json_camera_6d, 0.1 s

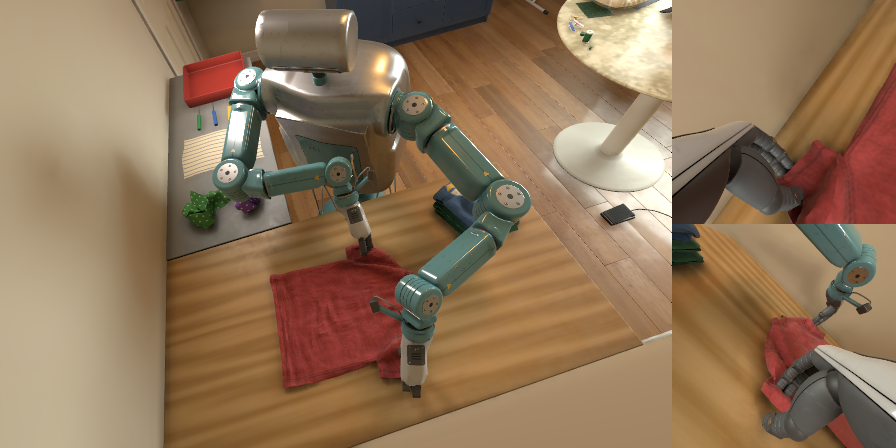R 75 50 920, 12 55 83, 28 78 -56, 33, tips 15 23 124, 21 71 125, 4 71 125. L 161 333 725, 11 54 83, 3 -84 54, 25, tips 15 -26 124, 21 -67 125, 4 -66 125. Base. Camera 818, -12 -54 -83
{"right": {"position": [0.075, 0.050, 0.920], "rotation": [0.951, -0.302, 0.060, 0.282, 0.779, -0.559], "gripper": 0.033, "thumb": [0.015, 0.023, 0.124], "index": [0.021, 0.071, 0.125], "middle": [0.004, 0.071, 0.125]}, "left": {"position": [0.161, 0.333, 0.725], "rotation": [-0.993, 0.036, 0.112, 0.031, -0.838, 0.544], "gripper": 0.025, "thumb": [0.015, -0.026, 0.124], "index": [0.021, -0.067, 0.125], "middle": [0.004, -0.066, 0.125]}, "base": [0.000, 0.000, 0.000]}

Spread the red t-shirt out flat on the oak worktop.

{"right": {"position": [0.075, 0.053, 0.923], "rotation": [0.952, -0.300, 0.064, 0.285, 0.786, -0.549], "gripper": 0.026, "thumb": [0.015, 0.027, 0.124], "index": [0.021, 0.066, 0.125], "middle": [0.004, 0.067, 0.125]}, "left": {"position": [0.162, 0.333, 0.727], "rotation": [-0.993, 0.037, 0.113, 0.031, -0.838, 0.545], "gripper": 0.016, "thumb": [0.016, -0.031, 0.124], "index": [0.021, -0.061, 0.125], "middle": [0.004, -0.061, 0.125]}, "base": [0.000, 0.000, 0.000]}
